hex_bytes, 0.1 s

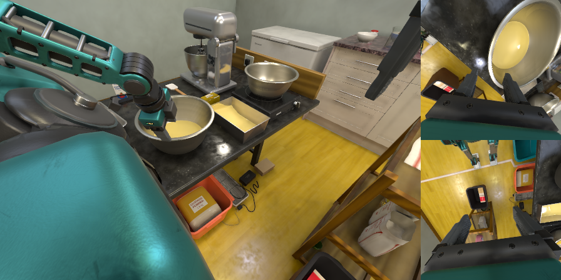R 215 85 136, 0 100 0, -62 0 79, 94. L -126 329 406, 8 93 37, 13 -37 92, 56. Camera 545, 0 68 73, 100 0 0

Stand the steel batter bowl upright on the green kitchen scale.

8008008008008008000008B57DA8477E280885266D
